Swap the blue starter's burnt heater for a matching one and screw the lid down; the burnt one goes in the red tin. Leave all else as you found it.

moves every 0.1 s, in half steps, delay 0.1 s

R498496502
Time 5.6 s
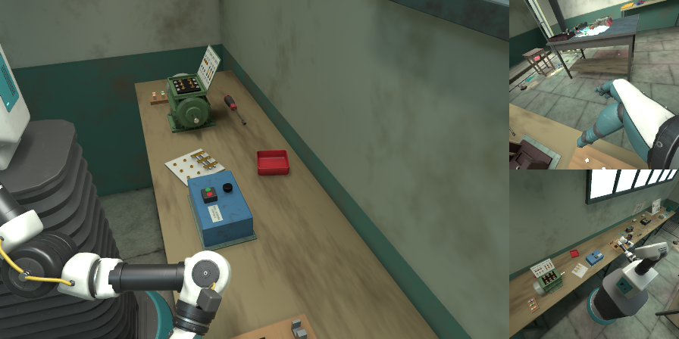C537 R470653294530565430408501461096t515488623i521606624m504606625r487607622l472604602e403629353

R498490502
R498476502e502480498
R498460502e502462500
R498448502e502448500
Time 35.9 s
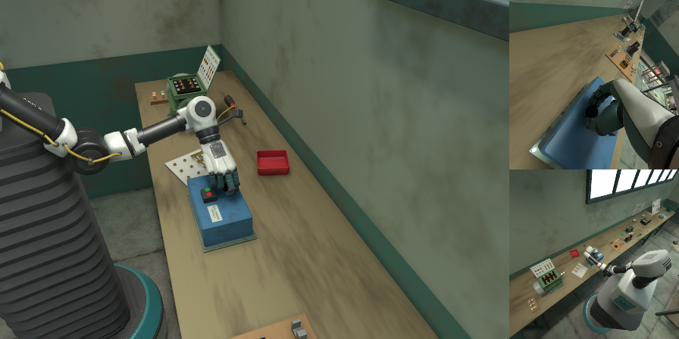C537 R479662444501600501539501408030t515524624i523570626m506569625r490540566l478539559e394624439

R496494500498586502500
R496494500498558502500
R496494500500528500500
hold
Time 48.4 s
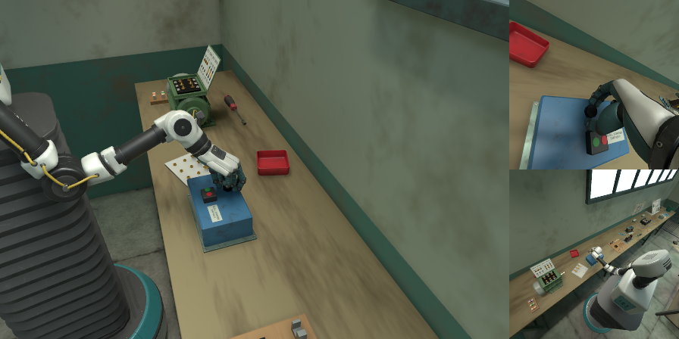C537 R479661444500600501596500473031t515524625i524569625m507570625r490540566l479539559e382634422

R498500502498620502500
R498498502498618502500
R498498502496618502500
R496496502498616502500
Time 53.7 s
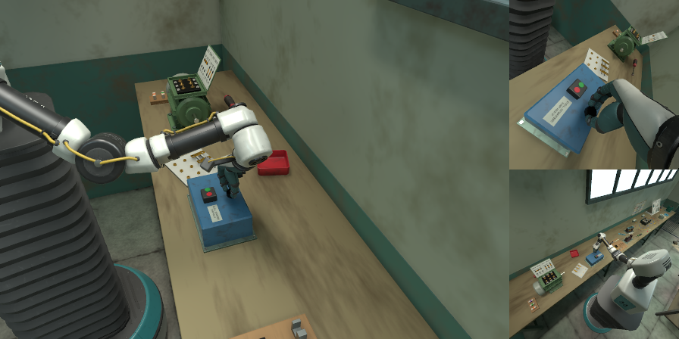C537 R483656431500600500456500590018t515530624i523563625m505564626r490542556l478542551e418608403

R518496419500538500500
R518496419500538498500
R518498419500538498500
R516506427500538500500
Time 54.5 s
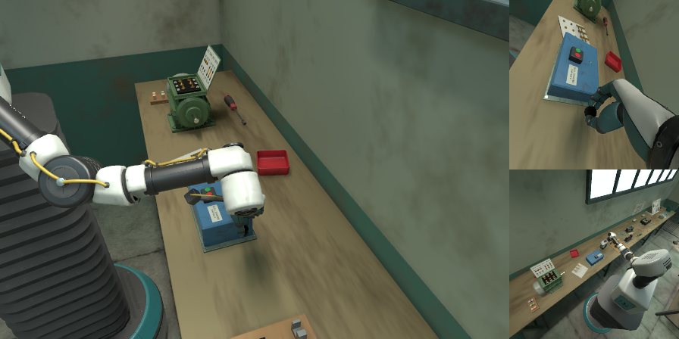C537 R490661401499600500509500600018t515530624i523562625m505564626r490542556l478542551e413605381

R498578498498528498500
R496562502498520498500
R496542502500514500500
R498526502500510500500
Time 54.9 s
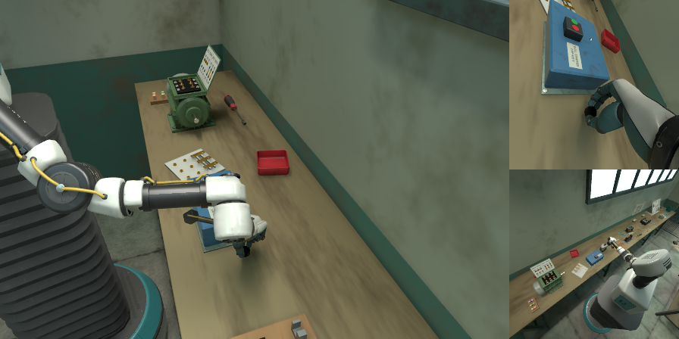C537 R491677400500600500529500596018t515530624i523562625m505564626r490542556l478542551e410609383

R498516502500508498500
R496512500
hold
R494510500498500502500
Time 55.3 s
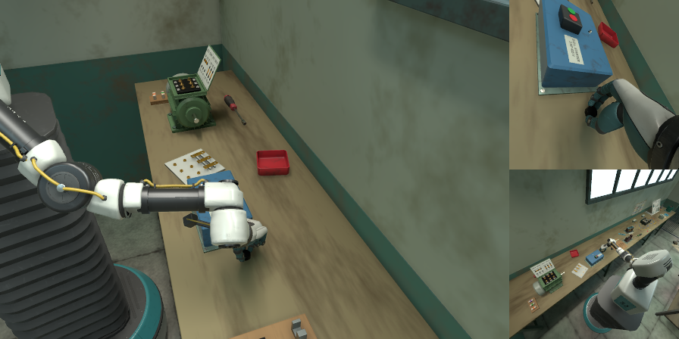C537 R491680400501600501534499594018t514530624i523562625m505564625r490542556l478542551e409610384

hold
hold
R500498502500500500500
hold
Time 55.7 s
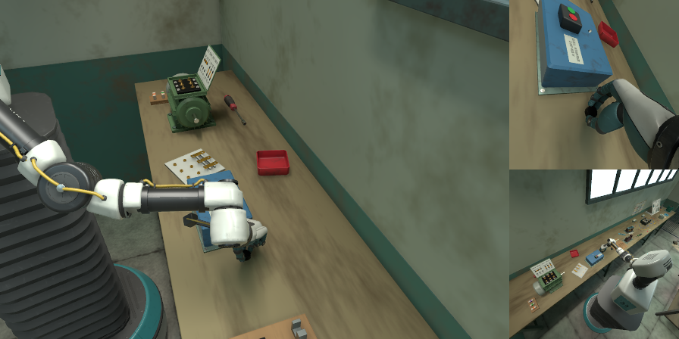C537 R491680400501600500534500594018t514530624i523562625m505564625r490542556l478542551e409610384

hold
hold
hold
R498496502
hold
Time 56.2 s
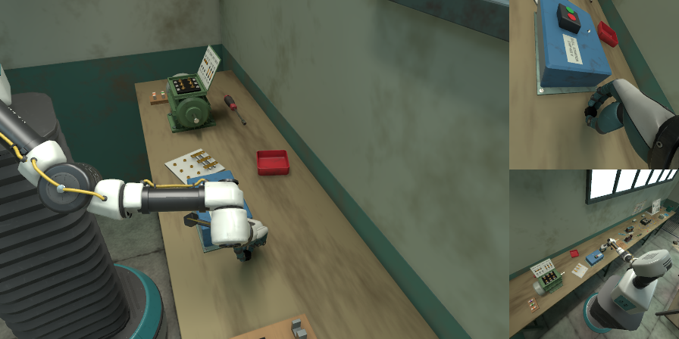C537 R491680400501600500535500594018t514530624i523562625m505564625r490542556l478542551e409610384

hold
hold
R498496502
hold
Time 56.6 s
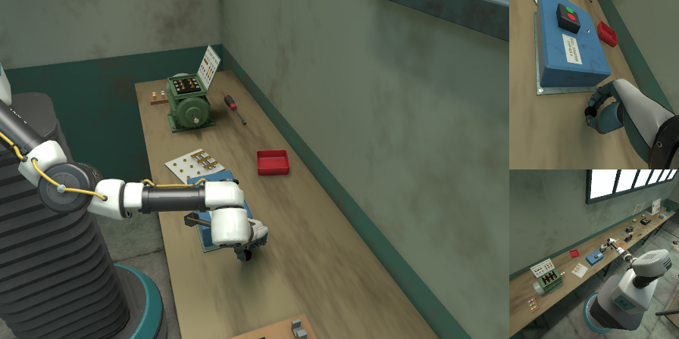C537 R492680400501600500535500594018t514530624i523562625m505564625r490542556l478542551e409610384

hold
hold
hold
R494500502t500511497i499496499m500493498
R492508502t500501500i500499500m500499500
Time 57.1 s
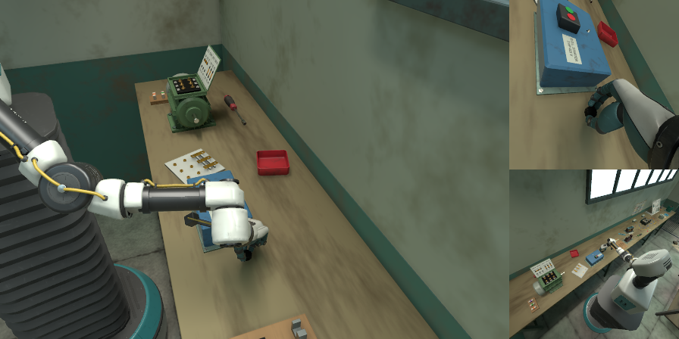C537 R492680400501600500535500594018t514530624i523562625m505564625r490542556l478542551e410610384

R490514499500500502500t500498500i500502500m500502500
R490512499t500496500i500504500m500504500
Rt501491500i500510500m500509500r500499502l500499501
R496502502t501484500i500516501m500516500r500500504l501498503
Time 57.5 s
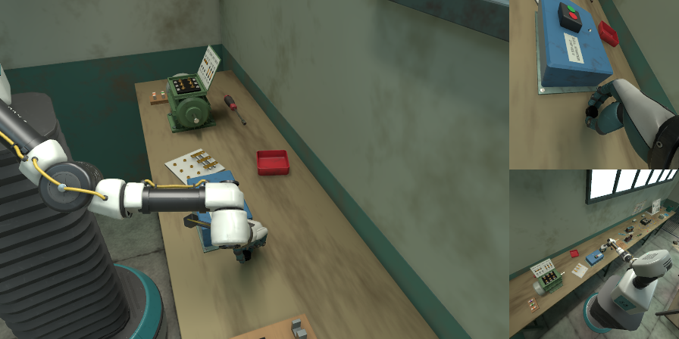C537 R491681400500600500535500594024t514527624i523564625m505567625r490542556l478542551e410610384

Rt501488500m501512499r500499503l501498506
Rt500494500i500507500m501506500r500499506l500500504
Rm501500500l500499502
Rr500499505l500500502
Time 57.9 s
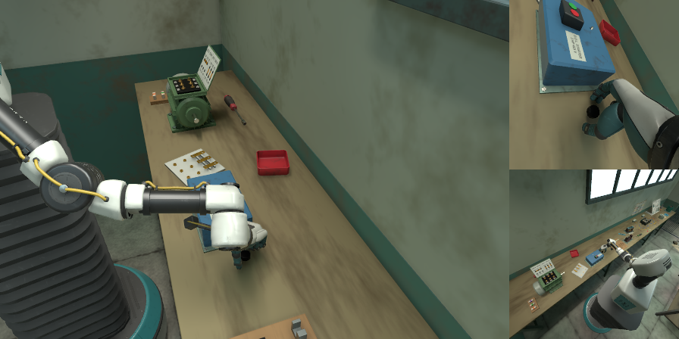C537 R491682400500600500535500594052t515513624i523580626m506581625r490541561l478540556e410610385

Rr500500502
R496494500r500500502l501500502
R498486500500502498500
R498470500500508498500
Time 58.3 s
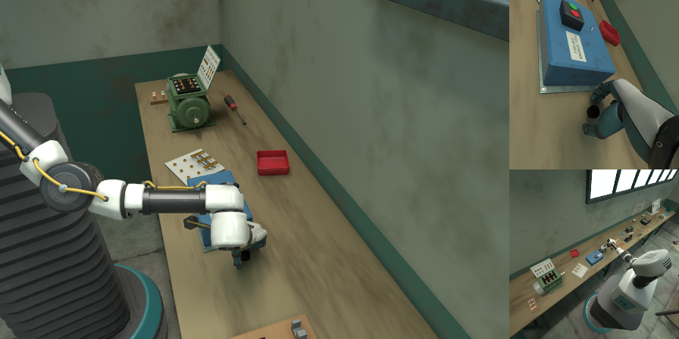C537 R491682400500600500534500594052t515513624i523580625m507580625r490540565l478540558e409610384

R496450500500516498500l500500501
R496424498502526498500
R494408500502532498500
R494400504504534496500
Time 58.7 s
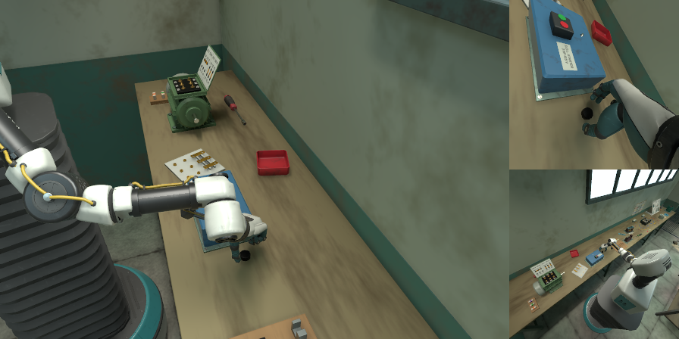C537 R491674399501600500544499590052t515513624i523580625m507580625r490540566l478539559e404611376

R487410515504536496500
R478430533504538498500
R463456556504538498500
R452478576504538498500
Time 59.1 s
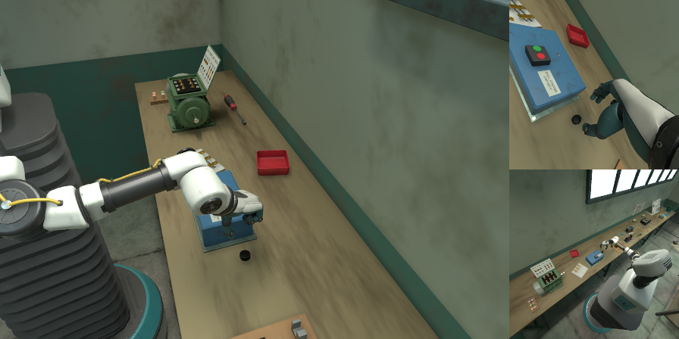C537 R489657402504600502564496576052t515513624i523580625m507580625r490540566l478539559e396605361

R443492587504536498500
R441496589504538498500
R441498589502538496500
R441498587502538496500
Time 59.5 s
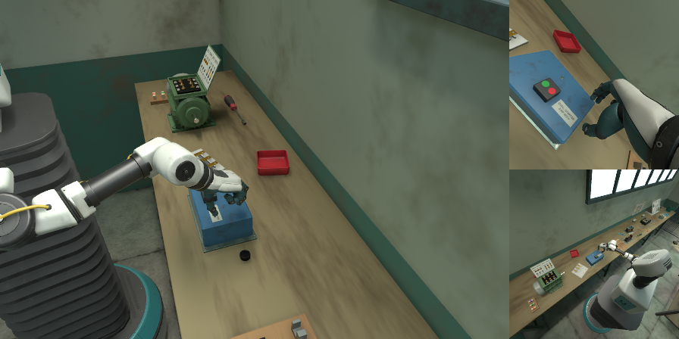C537 R479654418506600503582493557052t515513624i523580625m507580625r490540566l478539559e386615364

R446502583502534496500
R454510570502530498500
R467520550500522498500
R483528525
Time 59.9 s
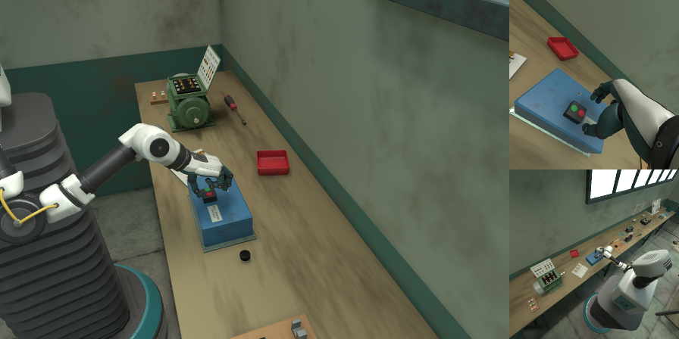C537 R468655434509600504593490536052t515513624i523580625m507580625r490540566l478539559e374633388

R496530508
R500526500500500500500
R500518500
hold
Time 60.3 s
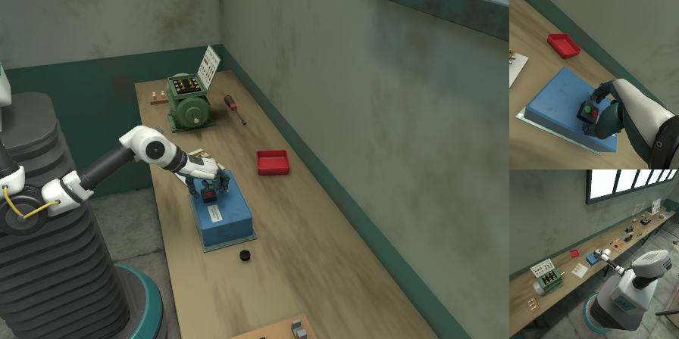C537 R466661437510599503594490532052t515513624i523580625m507580625r490540566l478539559e369636396

R498500504
hold
hold
Rt500505500i500495500m500495500
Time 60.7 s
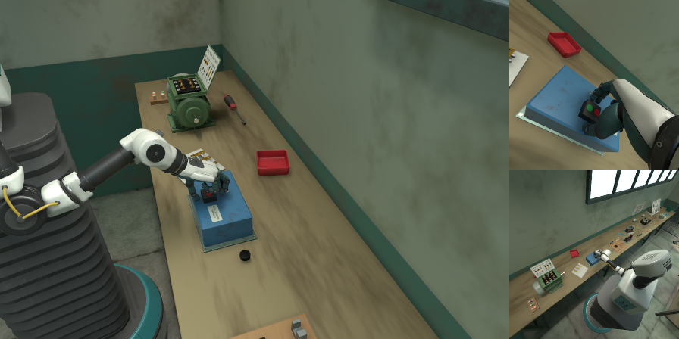C537 R466662437510599503594490531052t515513624i523580625m507580625r490540566l478539559e368636396

hold
Rt500505500i500495500m500495500
Rt500504500i500495500m500495500
Rt500504500i500495500m500495500
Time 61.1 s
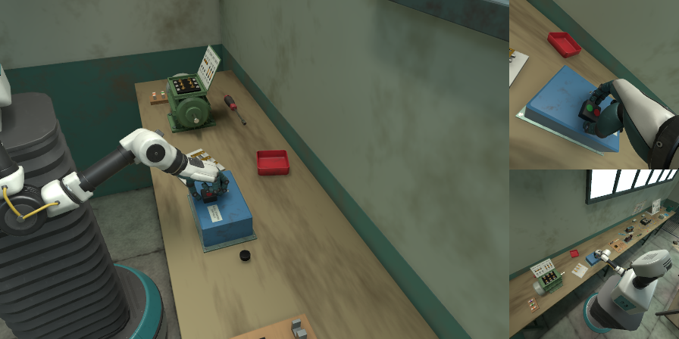C537 R466662437510599503594490531042t515518624i523575625m507575625r490540566l478539559e368636396

Rt500504500i500495500m500495500
Rt500501500i500495500m500495500
Rt501511498i500495499m500495498r500500499l501500499
Rt502525493i499489497m499489496r500500497l501500498
Rt504537487i498483495m499484493l501500497
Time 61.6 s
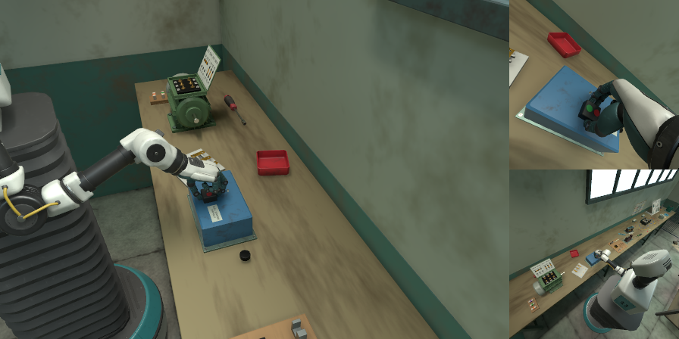C537 R466662437510599503594490531034t515521624i524570625m507570625r490540566l479539559e368636396

R498496502r500500497
R498486502t504536487i498481494m499482493r500500497l501500498
R498474502r500500497l500500498
R500454502r500500497l500500498
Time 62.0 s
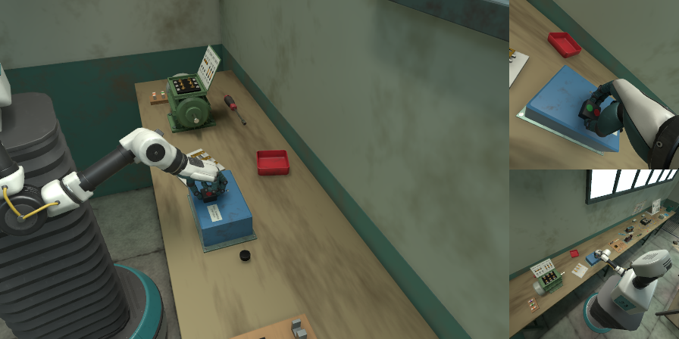C537 R466661437509600503594490531032t515523624i524570625m506570625r490540562l479540556e368636396

R500438502
R500414502r500501497l500501498
R504400500
R532408498
